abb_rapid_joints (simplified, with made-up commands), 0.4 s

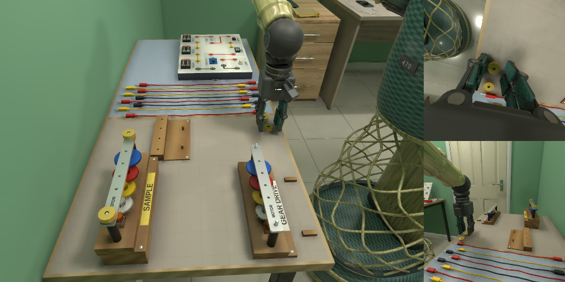R joints 110 31 63 127 -85 -67 8, 544 -17 32, 0 1 -100, 99 -13 0, 38. Torso joints 552. Camera 817 577 499, -14 -75 -65, -98 18 1
MoveAbsJ [110.4,31.2,63.3,126.6,-84.9,-67.0,7.5], v10, fine, tool0;
g_MoveTo 38.2;
Set_torso [552.0];

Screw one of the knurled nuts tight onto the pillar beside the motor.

MoveAbsJ [109.5,31.0,62.6,126.6,-86.3,-66.2,8.0], v40, fine, tool0;
